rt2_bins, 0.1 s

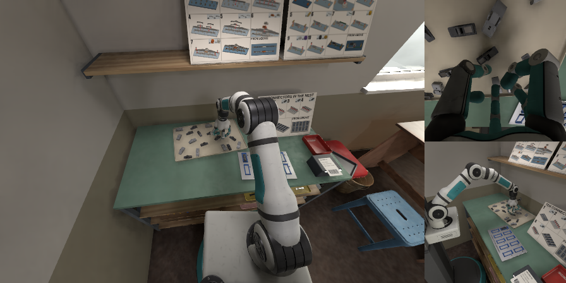R 691 132 67, 0 0 -100, -71 -71 1, 33, tips 0 -25 146, 25 -8 108, 14 20 146, -14 20 147, -25 -9 108. Base. Camera 21 189 794, 64 1 -77, 1 -100 0

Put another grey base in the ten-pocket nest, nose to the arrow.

0 132 133 126 127 129 127 201 128 128 128 128 128 128 128 128 128 128 128 128 128 128 128 128 128 128
